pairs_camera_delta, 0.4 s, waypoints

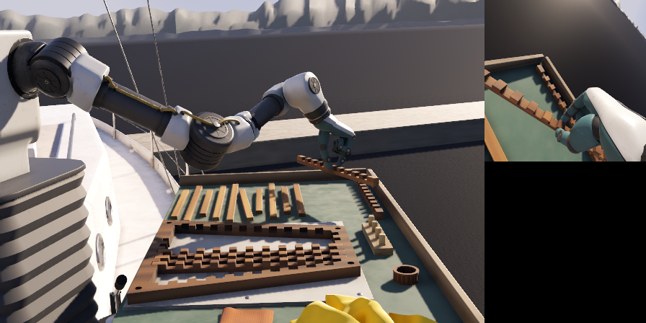R 236 8 1582, 0 98 18, 91 -8 40, 4, tips 15 33 124, 16 60 125, 7 45 63, -10 42 56, -22 42 51. Base. Camera 448, -5 -98 -21

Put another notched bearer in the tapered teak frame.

position x=-44 y=+0 z=+12 rotation rx=-3.9 ry=-27.7 rz=-2.4 grip=-4 thumb thumb_x=+1 thumb_y=+9 thumb_z=-3 index index_x=+1 index_y=-8 index_z=-3 ring ring_x=-1 ring_y=+0 ring_z=+1 little little_x=+0 little_y=+0 little_z=+1 | base forward=+0 left=+0 turn_left=+0.0
